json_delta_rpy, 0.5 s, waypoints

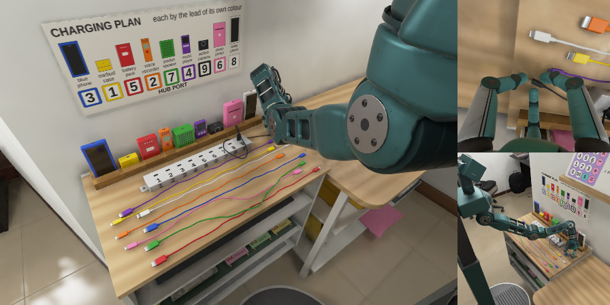R 541 -295 21, -4 -1 -100, 30 96 -2, 26, tips 0 -21 151, 18 10 151, -18 10 152. Base. Camera 10 283 592, 61 -42 -67, -55 -83 1

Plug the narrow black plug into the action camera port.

{"arm": {"position": {"x": 1.9, "y": 6.9, "z": -3.4}, "rotation": {"roll": -0.2, "pitch": 0.3, "yaw": -16.4}, "thumb": {"thumb_x": 0.0, "thumb_y": -0.5, "thumb_z": 1.7}, "index": {"index_x": 0.9, "index_y": 0.4, "index_z": 1.8}, "middle": {"middle_x": -0.6, "middle_y": 0.2, "middle_z": 1.1}}}
